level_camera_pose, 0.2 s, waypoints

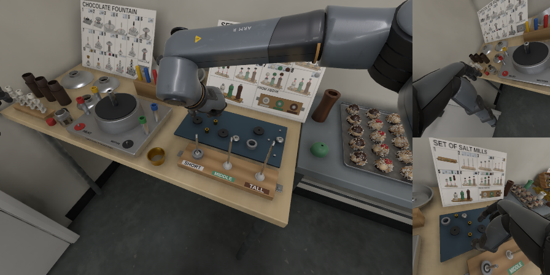R -9 382 440, -21 92 34, 89 4 45, 28, tips 17 16 124, 26 77 125, 6 44 75, -13 40 67. L -452 283 315, -1 100 1, 48 1 -88, 96, tips 17 13 122, 29 -106 123, 6 -107 125, -18 -107 121. Base. Head 0 49. Camera 1391, 0 75 66, 100 0 0
R498596360479592534589504545028t500500500i500500500m500500500r500500500 L387571329499600501548501412096t500500500i500500500m500500500r500500500 B500500500 E500500

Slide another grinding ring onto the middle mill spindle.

R499602371478591534588503548028m500500499r500500499
